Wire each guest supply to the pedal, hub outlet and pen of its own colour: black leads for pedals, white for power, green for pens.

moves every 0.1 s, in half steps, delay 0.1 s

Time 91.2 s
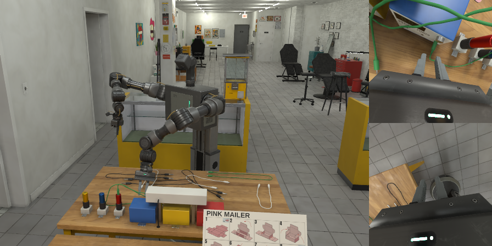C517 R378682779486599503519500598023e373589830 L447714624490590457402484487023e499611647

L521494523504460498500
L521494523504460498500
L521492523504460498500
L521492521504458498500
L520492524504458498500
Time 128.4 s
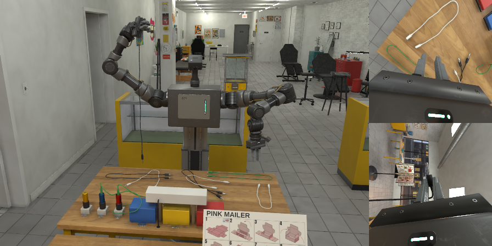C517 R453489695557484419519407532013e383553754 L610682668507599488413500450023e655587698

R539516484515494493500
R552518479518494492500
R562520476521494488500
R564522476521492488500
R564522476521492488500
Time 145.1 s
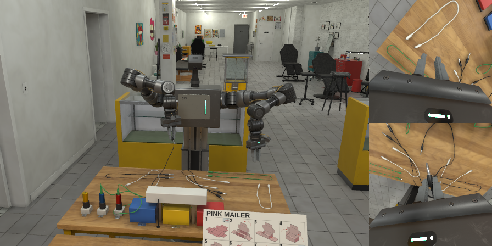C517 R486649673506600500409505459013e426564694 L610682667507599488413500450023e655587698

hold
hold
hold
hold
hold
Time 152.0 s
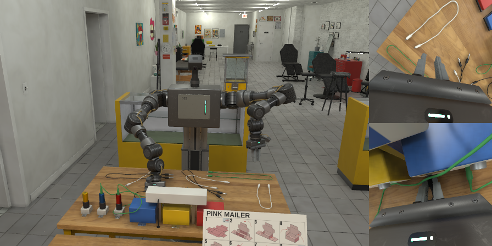C517 R465724611501590456401505509013e430628681 L610682667507599488413500450023e655587698

hold
hold
R501498502498500501510
hold
hold
hold
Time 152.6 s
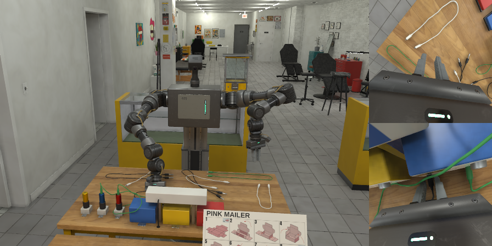C517 R465723612500589455401505509023e430627681 L610682667507599488413500450023e655587698

hold
hold
R500494504
R500486511
R501474522500498500500
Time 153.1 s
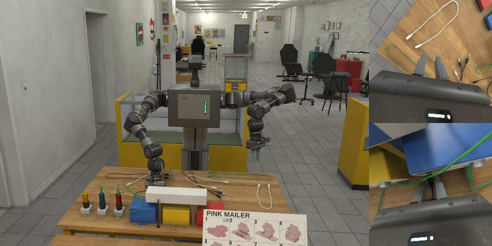C517 R465722612500589455401505509023e428626682 L610682667507599488413500450023e655587698

R501466530502496499500
R495454537502492499500
R489446543503484501500
R480440548504474500500e441442520
R474436549507468501500
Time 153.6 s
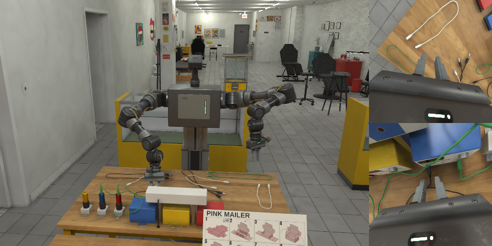C517 R463711622505590457400505499023e417617685 L610682667506599488413500450023e655587698

R468432550507462501500
R466434551507460501500
R464434551508458503500
R466434551508458503500
R467432552506458504500
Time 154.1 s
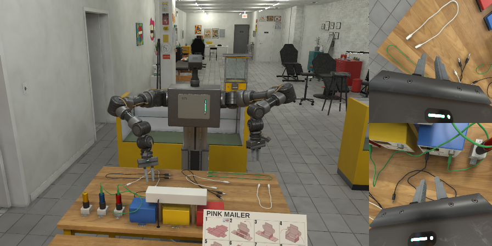C517 R455694634516593466406504466023e401603694 L610682667507599488413500450023e655587698

R465432553506458504500e454444545
R465432553506458504500e461444544
R462434552507458506500e463448545
R462438552507458506500e467454543
R462446552507458506500e471460542
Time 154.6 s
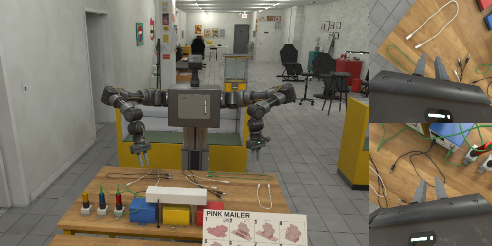C517 R446677648523595477424503435023e391590706 L610682668507599488413500450023e655587698

R461460550505458506500e472466541
R463476550505458506500
R464494551505458506500
R462508552503458507500
R461516550502460505500
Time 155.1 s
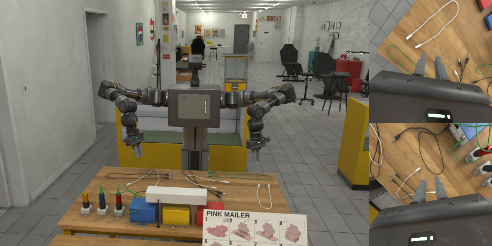C517 R438672659524596488449502414023e386585713 L610682668507599488413500450023e655587698

R460518551502460505500
R461518550501460508500e476520524
R462520552501458508500e476520524
R462520552501458508500e478514525
R461520550501458506500
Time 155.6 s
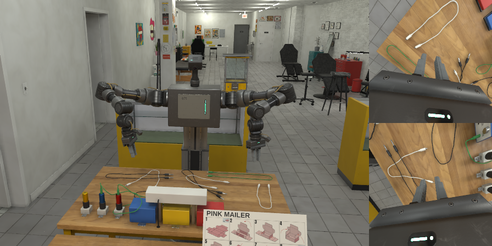C517 R427677674520598498486501401023e378589721 L610682667507599488413500450023e655587698

R461518550499460507500e478518530
R461518549499460507500e476522530
R463516545499464507500
R469514538498468505500
R479510527500478504500
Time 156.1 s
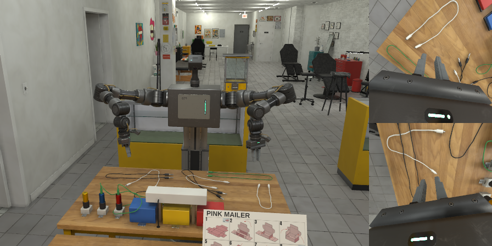C517 R418682685515599503518500402023e373593729 L610682668507599488413500450023e655587698

R488506517501486502500
R493504508501492502500
R497502503
hold
hold
